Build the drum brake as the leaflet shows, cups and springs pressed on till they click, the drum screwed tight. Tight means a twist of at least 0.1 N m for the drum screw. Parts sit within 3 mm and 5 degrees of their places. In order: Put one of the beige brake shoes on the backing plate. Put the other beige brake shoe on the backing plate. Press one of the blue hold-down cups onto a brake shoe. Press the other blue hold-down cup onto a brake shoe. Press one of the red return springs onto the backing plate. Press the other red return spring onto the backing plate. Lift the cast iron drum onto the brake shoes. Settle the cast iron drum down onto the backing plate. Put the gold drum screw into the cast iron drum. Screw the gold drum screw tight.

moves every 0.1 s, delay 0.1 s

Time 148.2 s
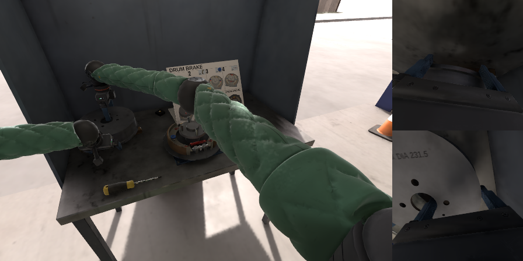C536 R395624447500600500480500598097e505562378 L405639398489583554402500480110e340546272 E471536

R505469485 L503457512
R512468485500500500500 L509455511507500501500
R520469485500502500500 L514456511507502501500e508489509
R530470485499505500500 L520457510507505501500
R539470484499508501500 L525457508507508501500
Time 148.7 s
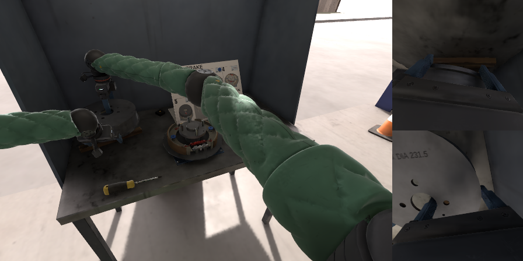C536 R402611447501600501484499599097e517557383 L410627398491583554401500483110e341539272 E471536

R545473483499510501500 L527460507507511501500
R548475482499512500500 L527463507507513501500
R547478481499513500500 L526466507507514500500e506495507
R546480480499513500500 L526468508508514500500e506495507
R546482479499514500500 L527470508508515500500e507497509
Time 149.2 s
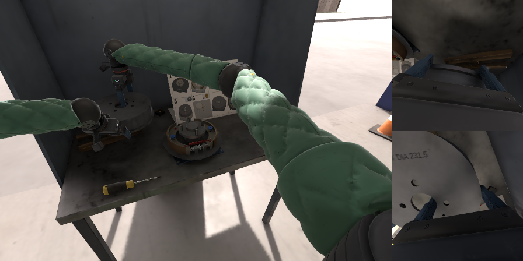C536 R427602444500600501508499600097e546555389 L423617395505584555400501507110e341533272 E471536

R546484479499513500500 L529472509507515499500e508500511
R546484478499513500500 L531473509507514499500e510500513
R546485478500513500500 L532474510507514499500
R544486477500513501500 L532475510507514499500
R544488477500513500500 L533476511507515498500
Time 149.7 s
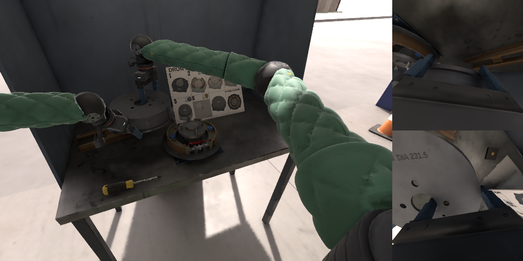C536 R455598440500600501537499593097e574555387 L437613394521584551407501536110e343530275 E471536

R543490477499513500500 L534479511507514498500e513508519
R542490477499513500500 L535480512508514498500e516506521
R542491477500513500500 L538481512507514498500
R541493477500512500500 L539483511507514498500
R540495478500511501500 L541484511507512497500
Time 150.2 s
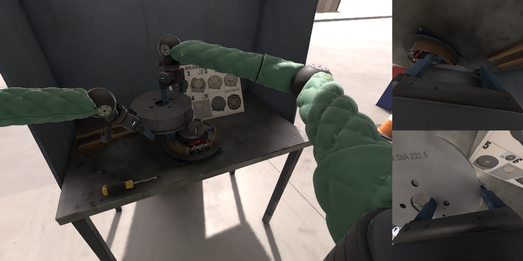C536 R482597435501600501562499579097e600556381 L452612395535583543421502561110e348533283 E471536

R537498479500508501500e530503488 L544487509506510497500
R534501480499505500500e525502489 L545490507506507496500
R530503482499502500500 L545493505506504496500
R521506484 L540497504e521512522
R512507486500499500500 L532498504
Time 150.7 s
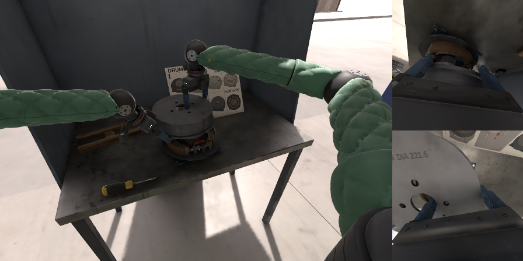C536 R505602430500600500572500569097e619558372 L469617395540583538430501572110e356537293 E471536

R503509487 L523499504
R496510488 L516499505
R491507489 L512497506
R490504490 L511493507
R490499490 L511489507
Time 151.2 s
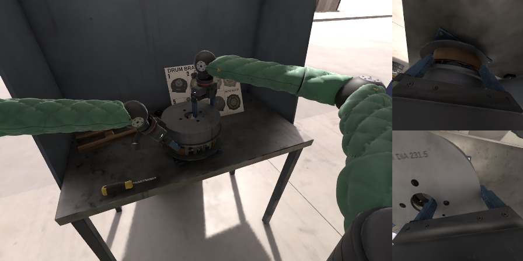C536 R510611429501600500572499569097e623560370 L474626395540583538430501572110e359541296 E471536

R490495489
R490492489 L511482506
hold
hold
hold
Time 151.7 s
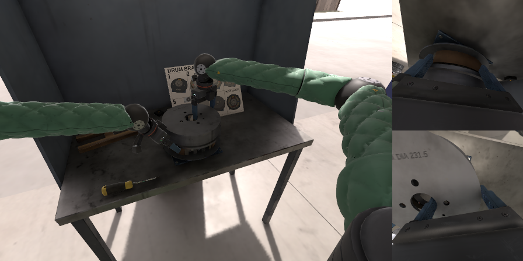C536 R510612429501600500572499569097e623561370 L474627395540583538430501572110e359542296 E471536

R488494490499499501500 L508482507505500496500
R488496490499499502500 L508483507e508504507
R488498490 L508486507505500497500e508504507
R489499490 L509488507
R489499490500499501500 L509488506
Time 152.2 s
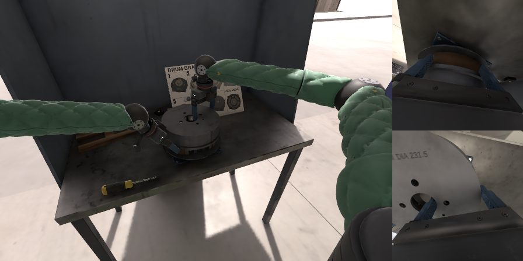C536 R510614429499600499572501569097e623561370 L473628395538584537430500572110e359540296 E471536

R489498490 L510488507
R489497490 L510487507
R490496490500499500500 L510487506
R491495491 L509487505504500496500
R494494492 L508489504503500497500
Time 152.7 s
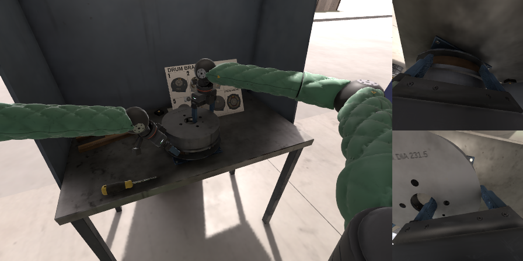C536 R510617429499600499572501569097e623562370 L474631395538584537430500572110e360542297 E471536

R496495494500500500500 L506491502502500498500
R498496496e493500504 L504493501502500499500
R500497497 L502495500502500499500
R501498498 L502497499501500499500
L501497499
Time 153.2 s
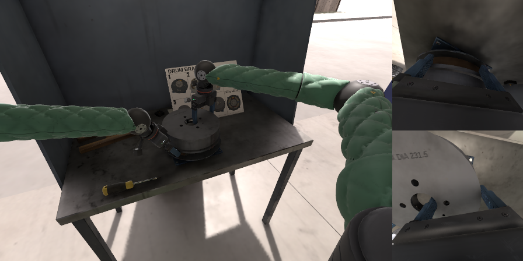C536 R510618430499600499572501569097e623563371 L474632396538585536430501572110e361543299 E471536

hold
hold
R500499499500500500500
hold
hold
hold
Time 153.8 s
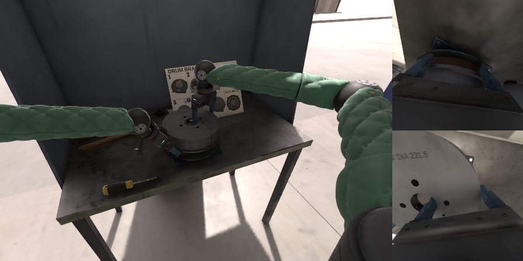C536 R510618431499600499572501569097e623563372 L474632396538585537430501572110e361544299 E471536

R500499499
hold
hold
hold
R500498499500500500513
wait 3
R500495498
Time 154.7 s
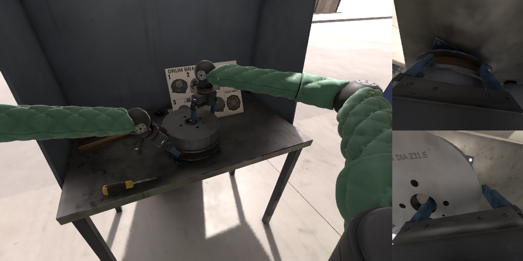C536 R510618431499600499572501569110e622563372 L474632396538585536430501572110e360544299 E471536

R500485498 L499497497
R501475498500499500500 L497497495
R503472500500496500500 L496498494
R505477503500491500500 L496498495
R508484507500481500500 L497498496
